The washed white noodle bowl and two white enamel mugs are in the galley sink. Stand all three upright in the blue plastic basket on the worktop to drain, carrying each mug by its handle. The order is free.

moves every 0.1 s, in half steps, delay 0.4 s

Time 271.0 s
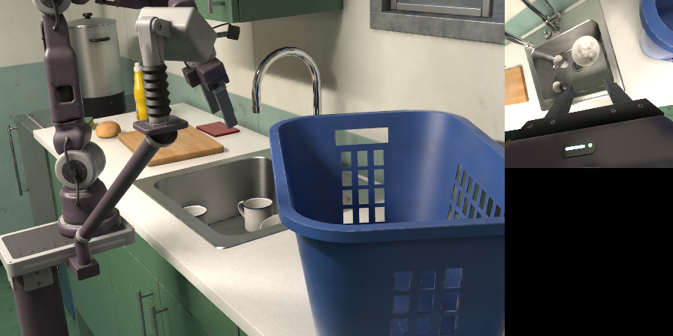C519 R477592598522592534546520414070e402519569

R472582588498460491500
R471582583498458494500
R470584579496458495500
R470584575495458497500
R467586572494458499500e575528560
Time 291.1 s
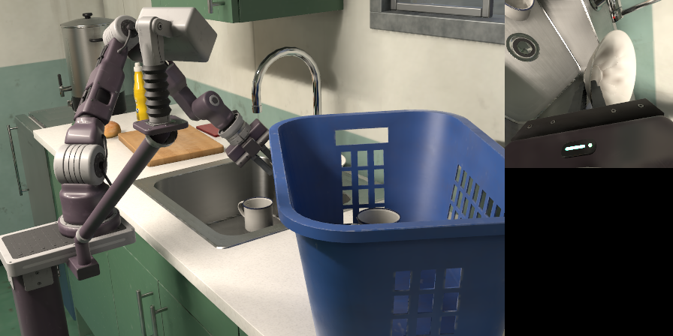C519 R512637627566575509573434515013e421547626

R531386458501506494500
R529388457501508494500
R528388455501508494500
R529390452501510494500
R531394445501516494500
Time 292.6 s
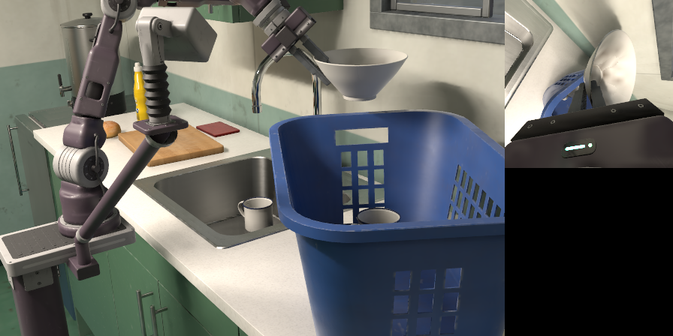C519 R537570581567572483571431486013e429526590

R537526385498530497500
R534530387498528497500
R531534387498526497500
R526540388499526496500
R522544389498526497500
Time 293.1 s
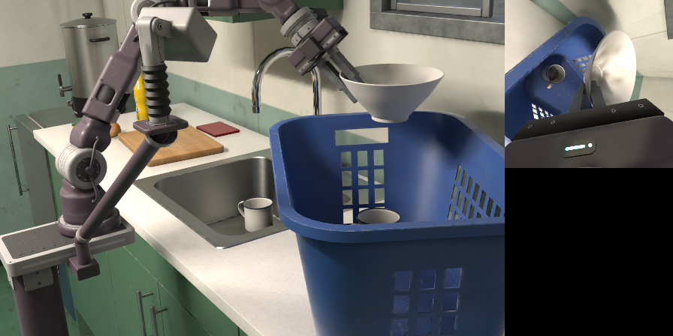C519 R547575553560572466565431468013e445533588

R519550394499524498500
R513558396500522500500
R508568403505522503500
R500578409508520507500
R491588421514518512500
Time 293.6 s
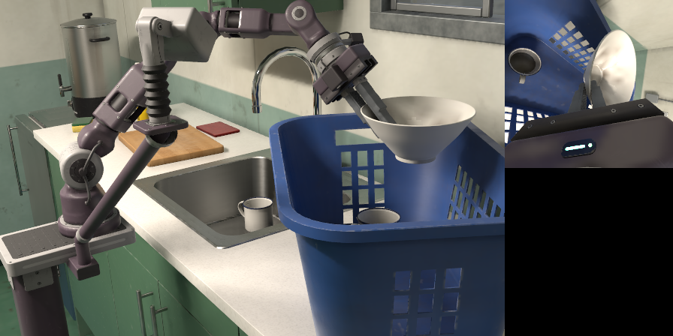C519 R554585525551572454556431454013e461543581

R484594434521514514500
R476598450525512516500
R472596464527508515500
R475590481521506514500
R481584489516504510500
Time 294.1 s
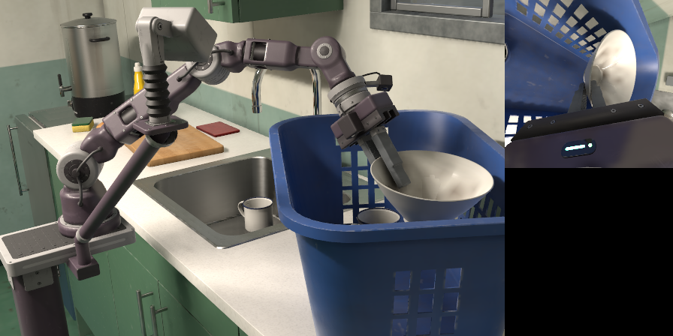C519 R554604503537580453553441439013e474555566

R492578496509502505500
R499566498503500500500
R502554499
R501546502
R500534500
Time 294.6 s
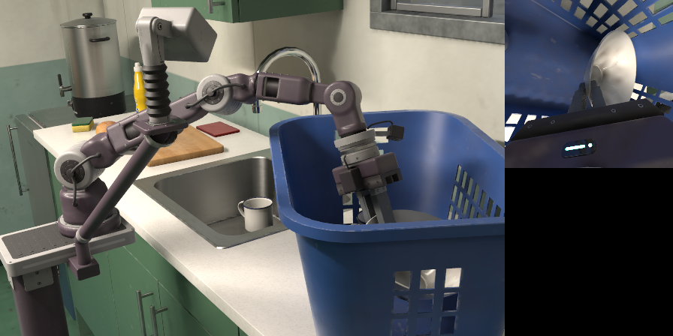C519 R548628496524592469555461426013e479568551

R501522502
R500514500
R500506500
hold
hold
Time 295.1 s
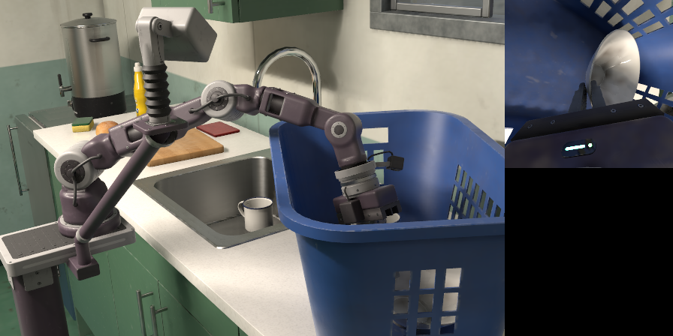C519 R548640496524592469555461426012e481571552

R500502500501500502540
R500502500501500502540
R500502500501500502540
R500502500500500500540
R500500500500500500540
R500500500500500500530
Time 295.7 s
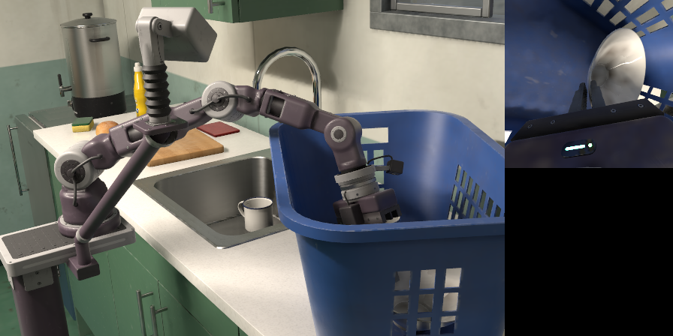C519 R548641496524592469555461426012e481572552

hold
hold
hold
hold
R497490502
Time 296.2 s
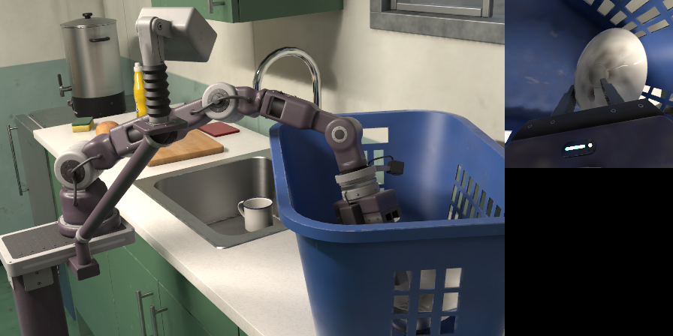C519 R548641496523592469555461426064e481572552

R493476508
R490456516
R485436520
R482420529497496500500
R482406542496488498500
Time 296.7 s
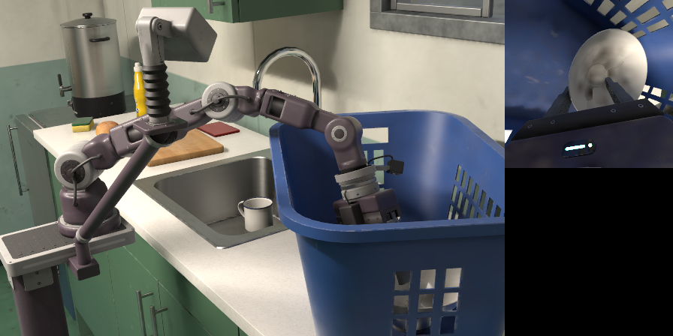C519 R548640497523592469555461426073e481572552

R485404550492478496500e451418538
R491408553491468495500
R495422555488464494500
R499434554487462493500
R498440552487462493467
